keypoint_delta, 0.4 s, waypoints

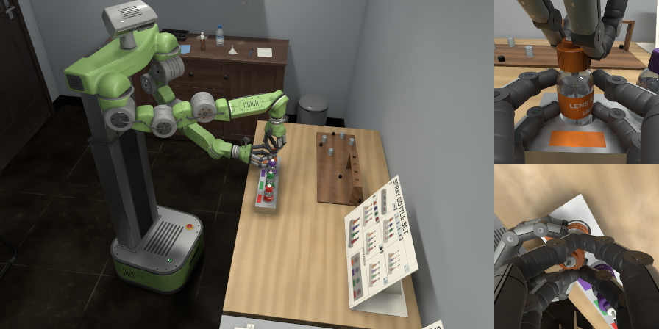R 144 1130 1448, 1 100 0, 80 0 -60, 0, tips 20 -2 144, 18 7 147, -18 9 147, -18 -5 146. L 132 1183 1450, 99 8 -12, -12 0 -99, 28, tips 19 21 145, 18 -23 146, -18 -23 146, -18 23 146. Base. Camera 1254, 1 65 76, 100 -2 0

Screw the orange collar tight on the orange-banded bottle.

R499504502515500514482500484t499490503i500506500m500504500r500492501 L501500499501502515498502486t499486495i501526490m500526489r500474489 B500500500
